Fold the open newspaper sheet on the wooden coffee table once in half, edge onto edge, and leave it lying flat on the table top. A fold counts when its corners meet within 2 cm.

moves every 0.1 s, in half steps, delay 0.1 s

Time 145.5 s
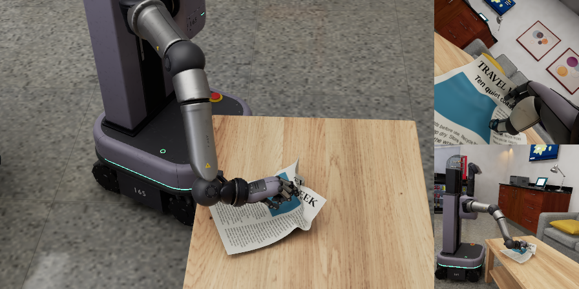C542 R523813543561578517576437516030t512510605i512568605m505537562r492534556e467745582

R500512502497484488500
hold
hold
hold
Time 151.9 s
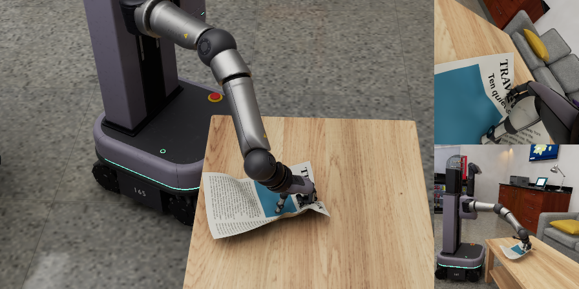C542 R531819545502600501595498530057t514489603i513580606m505537562r492534556e486739595

Rt499503501i501497501
hold
hold
Rt498502501
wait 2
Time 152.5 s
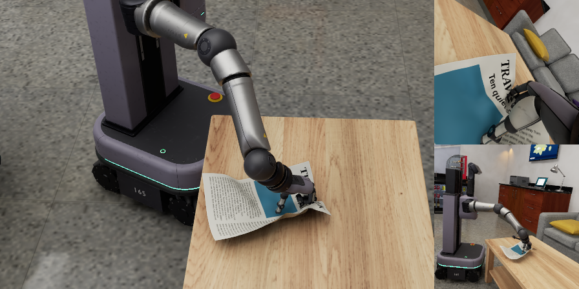C542 R531819545502600501595498530056t512489603i513579606m505537562r492534556e486739595

Ri500498500
hold
Ri500499500
hold
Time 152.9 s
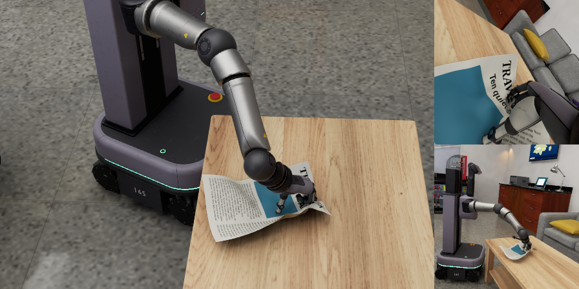C542 R531819545502600501595498530057t512489603i513580606m505537562r492534556e486739595

Rt500503501
R500504502
R500506502
R500508502t501502500
hold
Ri500498501
Rt501503501
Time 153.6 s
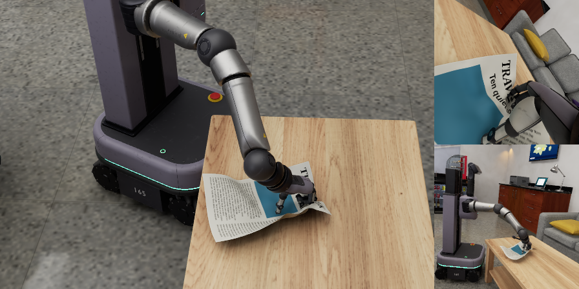C542 R531819545502600501595498531057t513489603i513580606m505537562r492534556e486739595

hold
Rt501503501i500498500
R500502502t501504501i500499500
R500492502i500500499
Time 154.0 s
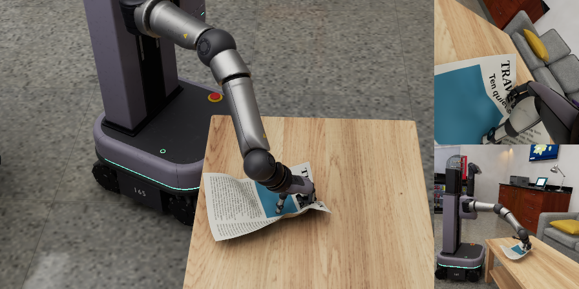C542 R531819545502600501595498531056t513490603i513580606m505537562r492534556e486739595

R500478502t501505501i500501500
R500462502
R500448502t500500501i500506499
R498444504t500497500i500507498
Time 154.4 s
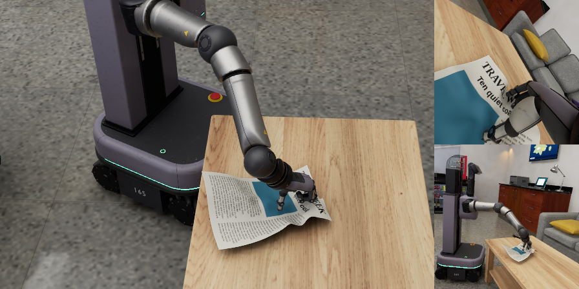C542 R531814545502600501595498530054t513494604i513582606m505537562r492534556e487736596

R496440506500506500500t499496499i500507498
R489438509500518500500
R483440515500530500500
R479446519500538502500t500499500
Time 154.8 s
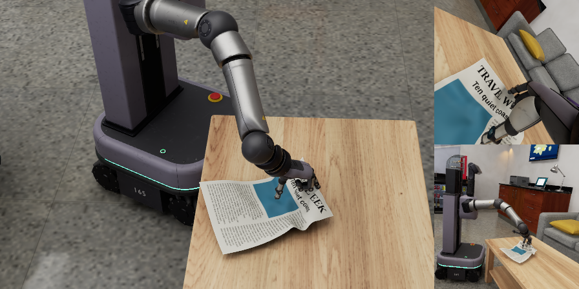C542 R530805546502600501597498523061t513490603i513589604m505537562r492534556e488726600

R475454523500542502500
R471460524500544502500
R466466528500546502500
R462470532500546502500e497434552
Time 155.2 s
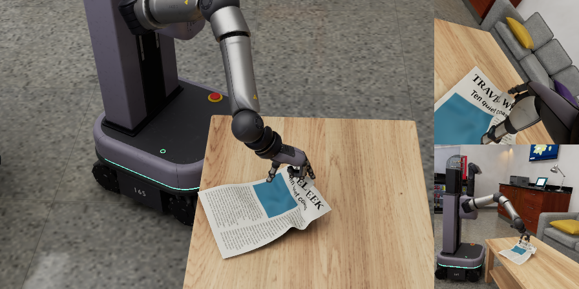C542 R525798550501600500600499499061t513489603i513589604m505537562r492534556e489714608

R456474537500546502500
R451478541500546500500
R449482541500544502500
R449486541500540502500
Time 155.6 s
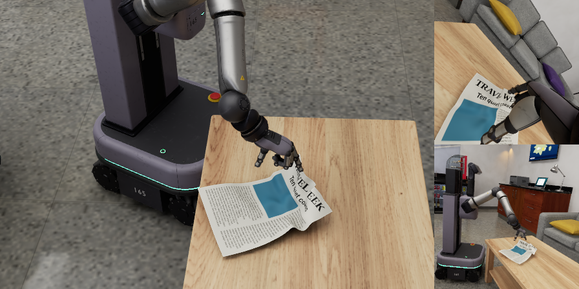C542 R518794556501600500596499473061t513489603i513589604m505537562r492534556e488704616

R454490537500534502500
R462494532500526502500
R475496521500518500500
hold
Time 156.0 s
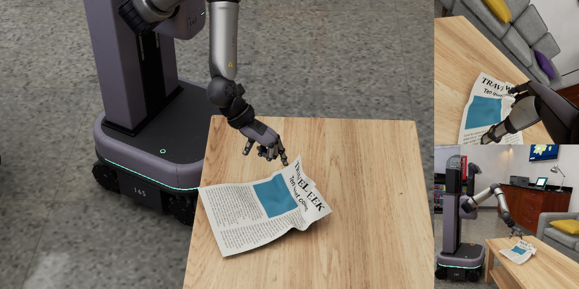C542 R511793561500600500590500457061t513489603i513589604m505537562r492534556e487699623

R494498506
hold
R500498502
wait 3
Rm500500501
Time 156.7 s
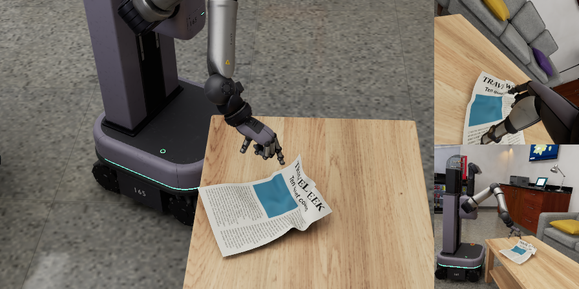C542 R511793562500600500590500455061t513489603i513589604m505537562r492534556e487699623

Ri502500500m499501512r500499505
Ri503500500m498511529r499503524
Ri504500500m498537539r498527543
Rm499545529r498550539
Rm500540513r499548521
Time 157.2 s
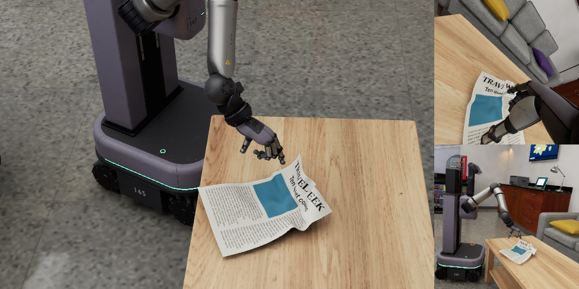C542 R511793562500600500590500456071t513489603i516589604m503557599r491545592e487699623

Ri501500500m500522502r500529505
Rm500510500r500515499
Rt500501500i500499501m500501500r500506499
R502500502500496498500t500509501i500486501m500489500r500492499
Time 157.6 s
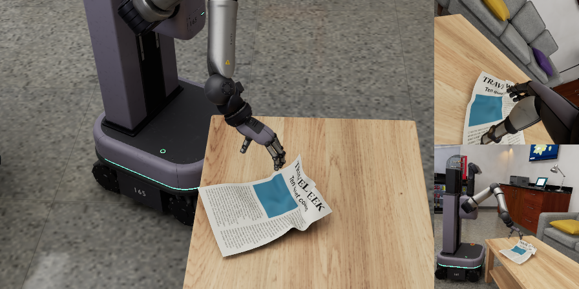C542 R511793562500600500590500456081t513490603i518589604m503588605r490587603e487699623

R504504504498492494500t500514501i500484501m500488500r500490499
R506512506497484488500t500515501m500488500r500490499
R508518508497476482500t500513500i500489500m500488500r500490499
R512524509495470476500t500512500i500489500m500488500r500488500
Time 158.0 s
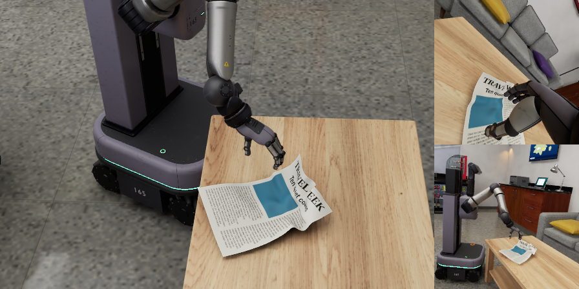C542 R512795562504600499592496461058t513504605i517573605m503575605r490577602e486700620

R514528509496468474500t500505500i500495500m500493500r500489500
R514532509496466472500t500504500i500496500m500495500r500495500
R514534507494466472500t500503500m500497500r500496500
R512536507494466472500
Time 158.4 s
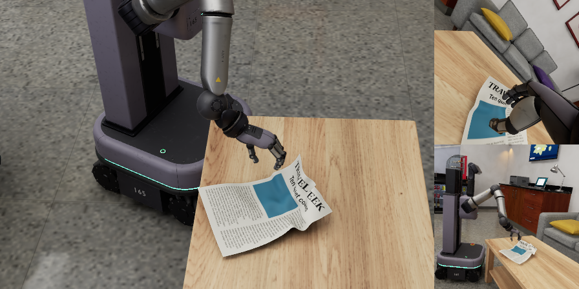C542 R514799563519598499596481478040t513512605i517565605m503565605r490565602e484704611

R512538507494466472500i500498500
R510538507496466472500t500504500i500497500m500498500
R510540507496466472500t500501500i501500500m500499500
R508540504496466474500i500501500m500501500
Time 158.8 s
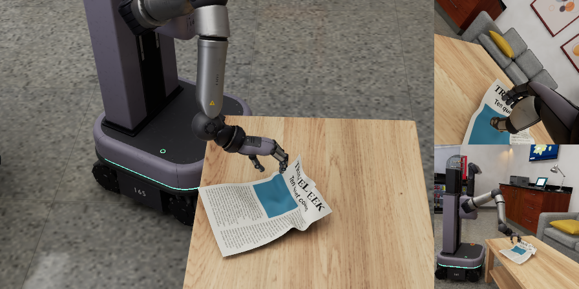C542 R517806564534594502594466498034t513516605i517562605m503563605r490563602e482713601

R506540502494466474500m500501500
R504538502496468474500
R500532502495470476500
R500526502497476480500
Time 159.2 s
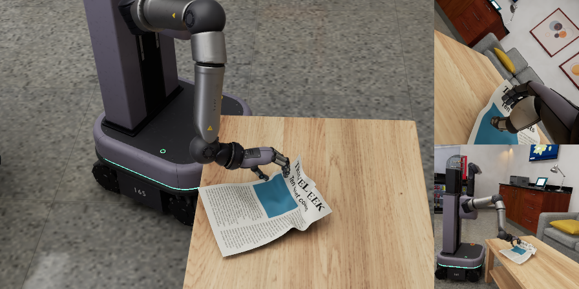C542 R518812565547588507586452516035t513515605i517563605m503563605r490563602e480724593

R500518500497484486500
R500510500498490492500
hold
hold
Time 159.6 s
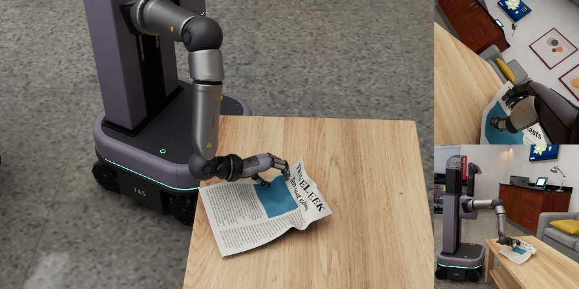C542 R518815565553584511580446525035t513516605i517563605m503563605r490563602e478729591

hold
hold
hold
R508500504495500512500t500497500i500502500m500502500r500503500
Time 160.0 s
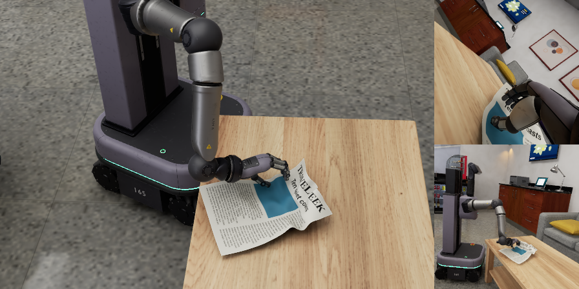C542 R518815565553584511580446525035t513516604i517563605m503563605r490563602e478729591

R514502507491500523500t499487500i500511500m500510500r500511500
R520502507488500531500t500477499i500517500m500517500r500517500
R520506507488500535500t500475498
R516510505488500539500t500475497
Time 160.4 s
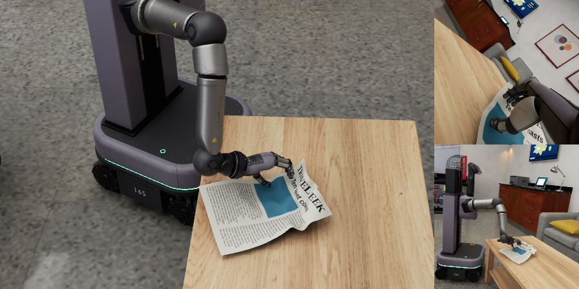C542 R520815566543590507586457528054t513509605i517576606m503576606r490576602e483725596

R514514505488500539500t500477496
R514518505488500539500t500479496
R514520505488500539500t501483496
R514520505488502539500t502490497
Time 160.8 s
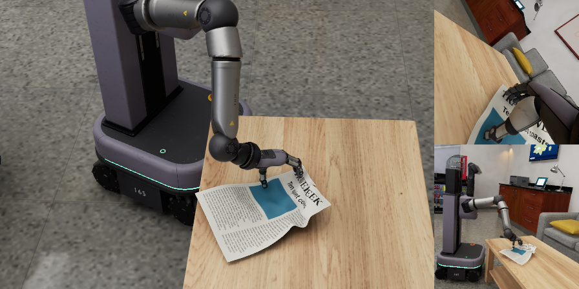C542 R522816566522598500593479530079t511489603i517580605m503580605r490580602e490722604

R514516505488502535500t501507502i500498500m500499500r500495500
R512510505490500525500t501514504
R510506505t501515504
R506504504i500499500m500499500r500498500
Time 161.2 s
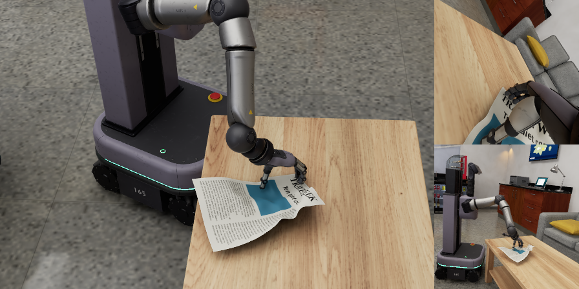C542 R524819567504600494595498530075t512492604i517578605m503579605r490577602e495723611

R504506502500500502500t500507501i500499500r500498500
R502506502m500499500
Rr500498500
Rt500503500
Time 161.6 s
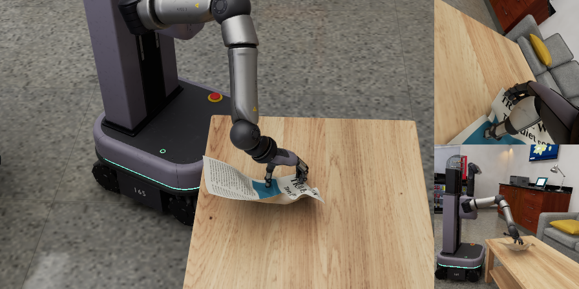C542 R524818567503600494595499530067t512498605i517577605m503578605r490575602e495723611

Rt500502500
Rr500498500
Rm500499500
hold
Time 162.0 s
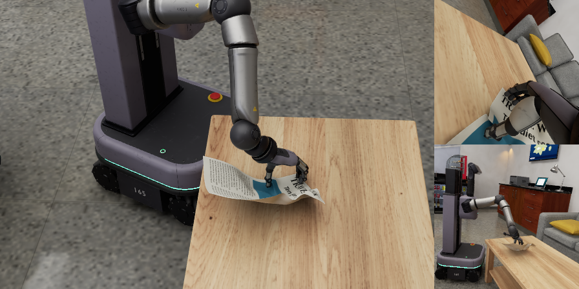C542 R524818567503600494595499530067t512498605i517577605m503578605r490573602e495723611

hold
hold
R500504502
R500498502t500501500i500501500m501500500r499501500
R500488502t500499500i500504500m500503500r499506501
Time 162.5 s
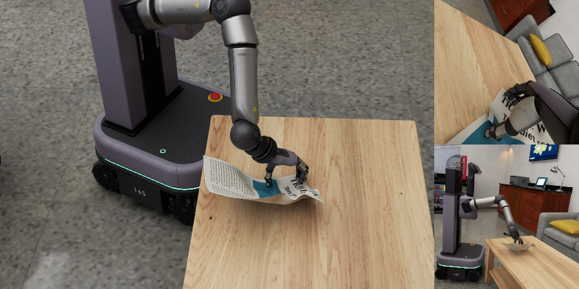C542 R524818567503600494595499530067t512498605i517577605m503578605r490573602e495723611

R500474502t500497500i500507500m500506500r500510500
R500458500t500496500i500507500m500506500r500510500
R500450500
R500452500
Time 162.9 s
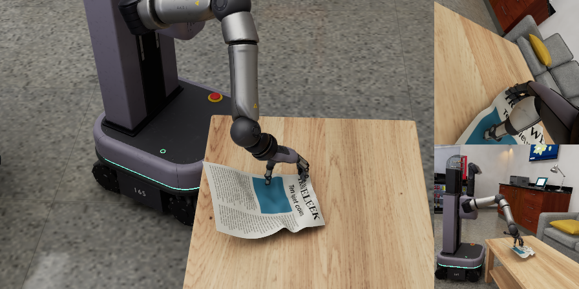C542 R524814567502600494595500530077t512495604i517584605m503584605r489583602e495719613

R500466502r500501500
hold
hold
hold
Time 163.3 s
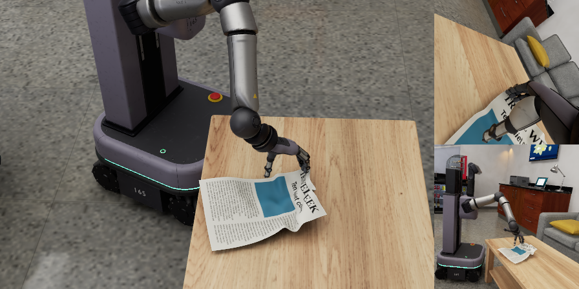C542 R524809567502600494595500530078t512494604i517585605m503584605r489585602e494717614

hold
hold
hold
hold
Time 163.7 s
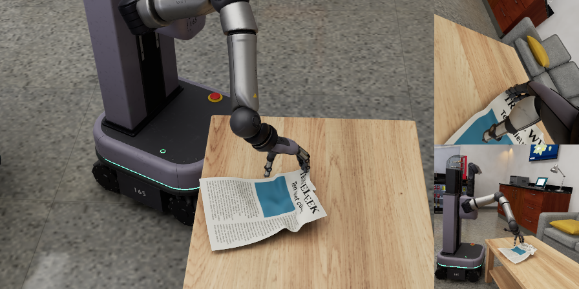C542 R524809567502600494595500530078t512494604i517585605m503584605r489585602e494717614

hold
hold
hold
R492488494503504486500t500508500i500492500m500491500r500492500
R487480485508506470500t500512500i500488500m500488500r500489500
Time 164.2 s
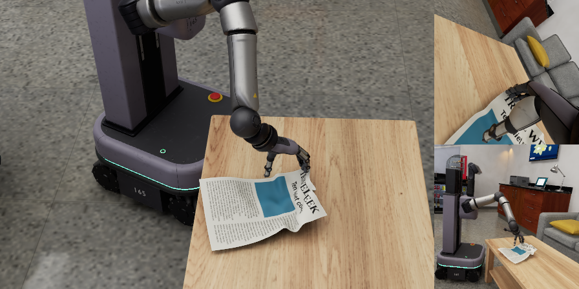C542 R524809567502600494595499530078t512494605i517585605m503584605r489584602e494716614

R483476475510508459500t500511500i500489500m500488500r500489500
R484480469511508455500t500510500i500490500m500488500r500489500
R486490463513508455500t500511500i500489500m500490500r500489500
R486498459513510453500t500504500i500499500m500499500r500495500
